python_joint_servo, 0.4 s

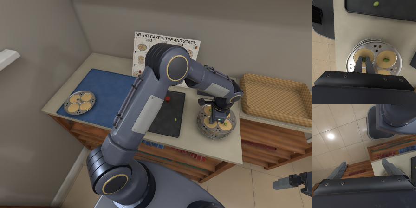R joints 8 -20 -3 126 -22 71 -4, 243 -315 266, 0 0 -100, 0 100 0, 110. L joints -28 57 6 81 -27 56 -25, 481 -54 106, 0 0 -100, 96 27 0, 10. Torso joints 515. Base. Head 27 54. Camera 37 32 739, 52 27 -81, 45 -89 0
right.servo_j([0.136, -0.343, -0.046, 2.201, -0.380, 1.243, -0.063])
right.gripper.move(0.110)
left.servo_j([-0.482, 0.991, 0.101, 1.421, -0.468, 0.975, -0.443])
left.gripper.move(0.010)
torso.move(0.515)
base.move(0.000, 0.000, 0.000)
head.move(0.471, 0.942)

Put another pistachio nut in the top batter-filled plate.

left.servo_j([-0.480, 0.994, 0.100, 1.423, -0.469, 0.972, -0.444])
left.gripper.move(0.025)
